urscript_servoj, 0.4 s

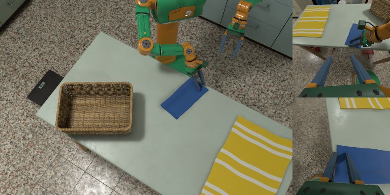R joints 77 17 -95 98 -136 67 60, 449 29 816, 54 23 -81, 49 -87 8, 29. L joints 67 79 -47 134 -92 70 20, 375 168 960, 53 -38 -76, -58 -81 0, 60. Torso joints 719. Camera 1056 -364 2274, -39 6 -92, 23 97 -3
servoj([1.3501, 0.2893, -1.6496, 1.7089, -2.3783, 1.1732, 1.0489]) # right
rq_move(164) # right
servoj([1.1655, 1.3814, -0.8119, 2.3383, -1.6039, 1.2137, 0.3450]) # left
rq_move(65) # left
set_torso([0.719])

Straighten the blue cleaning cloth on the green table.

servoj([1.3485, 0.3058, -1.6553, 1.6916, -2.3768, 1.1593, 1.0261]) # right
rq_move(206) # right
servoj([1.1685, 1.3740, -0.8119, 2.3338, -1.6100, 1.2201, 0.3542]) # left
